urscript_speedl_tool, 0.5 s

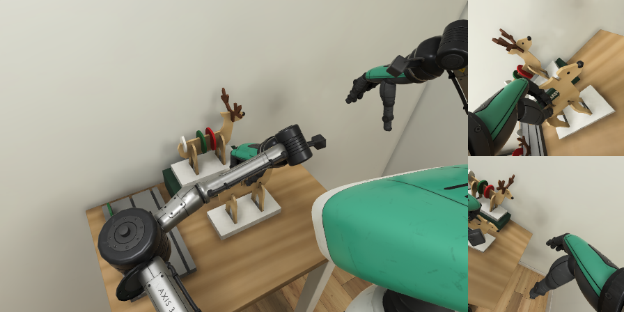R 315 411 594, 0 100 0, -43 0 90, 96, tips 15 -12 123, 21 106 124, 4 106 125, -13 107 122, -28 104 102. L 43 581 538, -20 98 -6, 49 5 -87, 2, tips 16 -37 124, 23 -55 126, 6 -55 125, -10 -42 58, -22 -41 52. Base. Camera 730, 1 68 73, 100 -2 0

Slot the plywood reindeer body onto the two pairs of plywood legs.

speedl(in_tool([0.000, 0.000, 0.000, 0.00, 0.00, 0.00]), a=5) # right
rq_move(0) # right
set_thumb([0.000, 0.000, 0.000]) # right
set_index([0.000, 0.000, 0.000]) # right
set_middle([0.000, 0.000, 0.000]) # right
set_ring([0.000, 0.000, 0.000]) # right
set_little([0.000, 0.000, 0.000]) # right
speedl(in_tool([0.002, 0.001, 0.006, 0.00, 0.00, 0.00]), a=5) # left
rq_move(255) # left
set_thumb([0.000, 0.000, 0.000]) # left
set_index([0.000, 0.000, 0.000]) # left
set_middle([0.000, 0.000, 0.000]) # left
set_ring([0.000, 0.000, 0.000]) # left
set_little([0.000, 0.000, 0.000]) # left
set_base([0.000, 0.000, 0.000])
